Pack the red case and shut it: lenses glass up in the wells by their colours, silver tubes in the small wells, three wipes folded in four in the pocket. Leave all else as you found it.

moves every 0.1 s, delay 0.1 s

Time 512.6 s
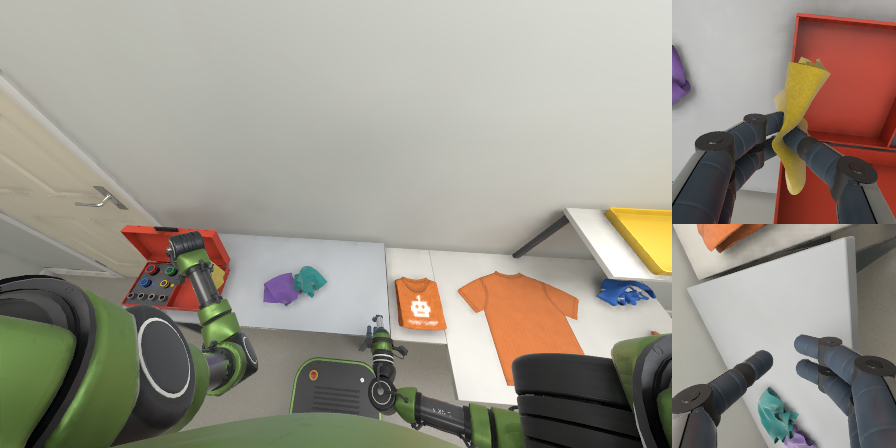C554 R532713295498576565478563426018t500482645i512517647m488517647e602641224 L373695339505600504400505508000t500506646i512495647m488494648e433653265

L462504504499500502500
L462504504499500501500
L463504503498500501500
L463504503
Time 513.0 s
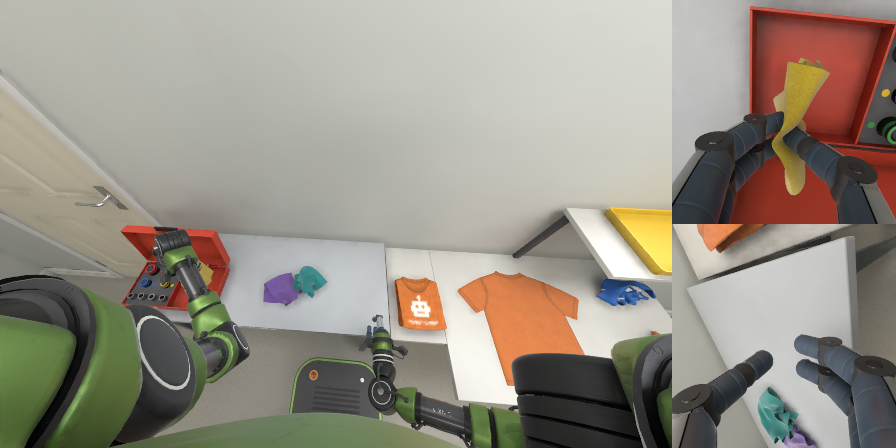C554 R532713295498576565478563426018t500482645i512517647m488517647e602641224 L359697341503600503400503508000t500506646i512495647m488494648e426651271

L463504504499500502500
L464505503
L467504503499500502500
L472503502
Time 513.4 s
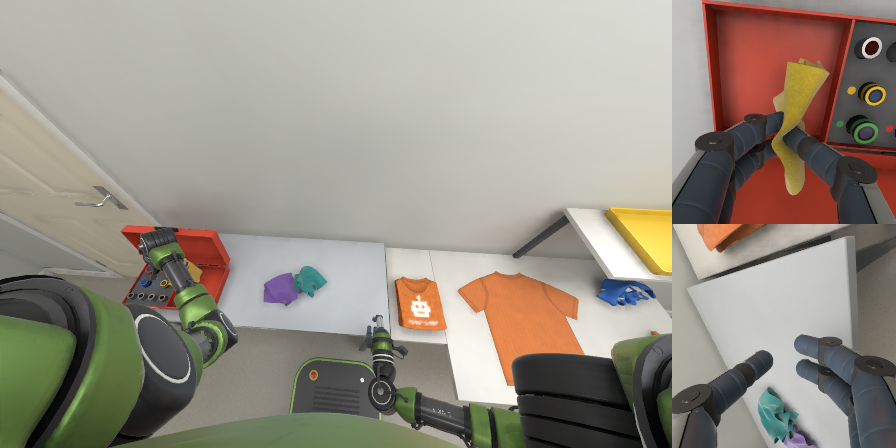C554 R530710294499576565478563426018t500482645i512517647m488517647e600638223 L344696342502600501400502508000t500506646i512495647m488494648e417645276

L479502502
L485501501
hold
L497499499
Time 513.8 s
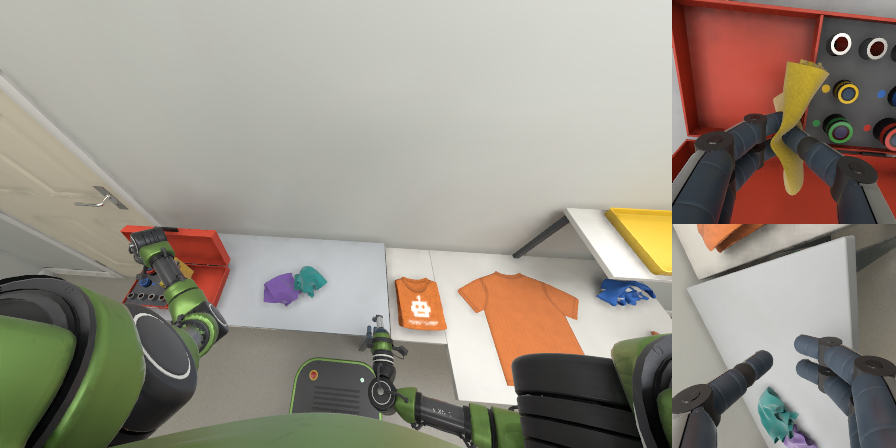C554 R530710294499576565478563426018t500482645i512517647m488517647e600638223 L337697343501600500400501508000t500506646i512495647m488494648e413642279

hold
hold
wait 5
L502498499
hold
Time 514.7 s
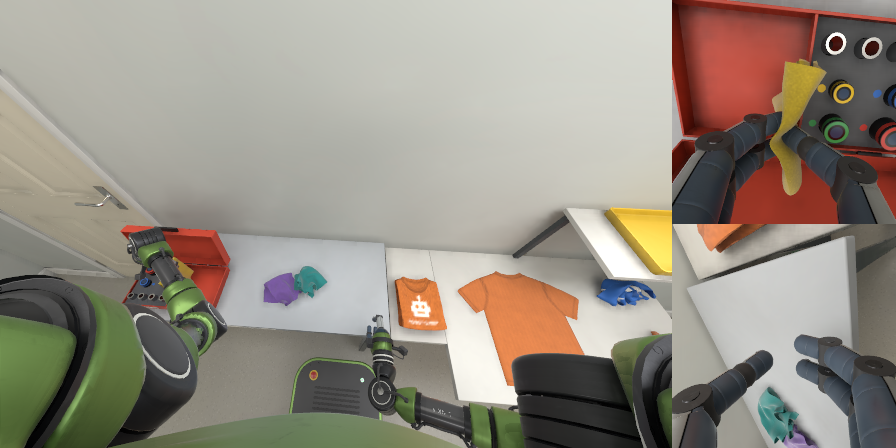C554 R530710294499576565478563426018t500482645i512517647m488517647e600638223 L336697343501600500400501508000t500506646i512495647m488494648e413642279

hold
hold
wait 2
L501501499
L501504499
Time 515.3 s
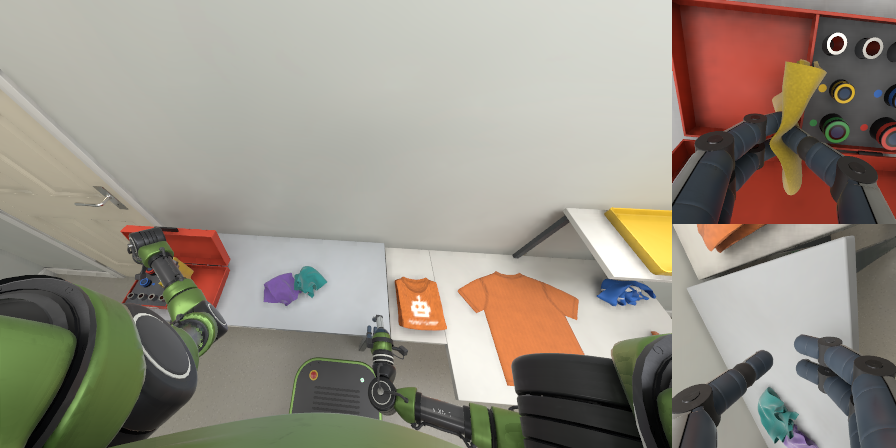C554 R530710294499576565478563426018t500482645i512517647m488517647e600638223 L337697343501600500400501508000t500506646i512495647m488494648e413642279

L502505499
L502506500
L501506500
L501506499
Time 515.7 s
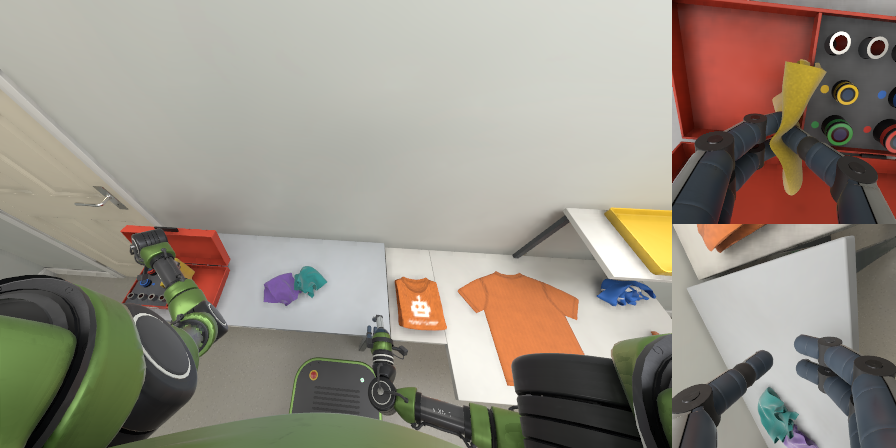C554 R530710294499576565478563426018t500482645i512517647m488517647e600638223 L337700344501600500400501508000t500506646i512495647m488494648e413642279

L502505499
L503505499500500501500
L504505499
L504505499
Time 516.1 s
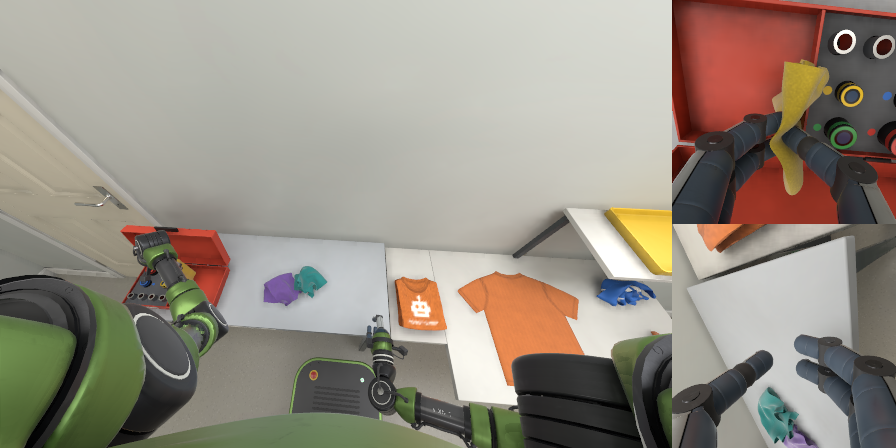C554 R530710294499576565478563426018t500482645i512517647m488517647e600638223 L338702344500600500400500508000t500506646i512495647m488494648e414643279

L504505499500500501500
L505505499500500502500
L506504499500500503500
L507503498500500504500
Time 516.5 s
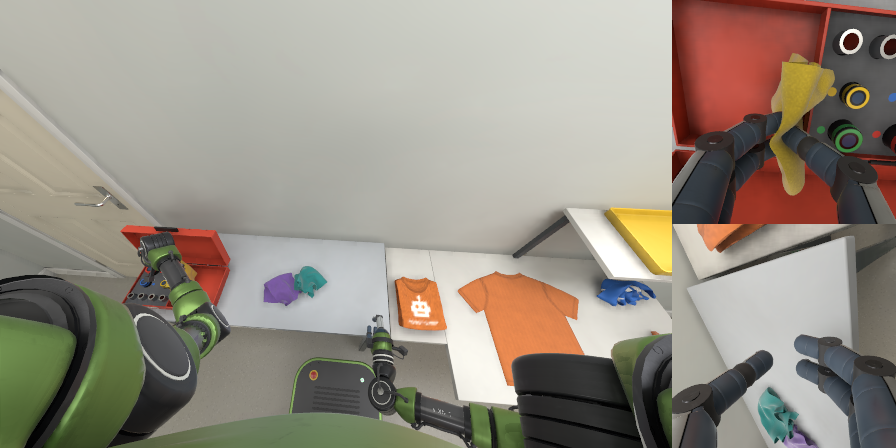C554 R530710294499576565478563426018t500482645i512517647m488517647e600638223 L339704344498600500400498508000t500506646i512495647m488494648e415644278

L507503498501500504500
L506503499501500504500
L506503499500500503500
L506503499500500503500
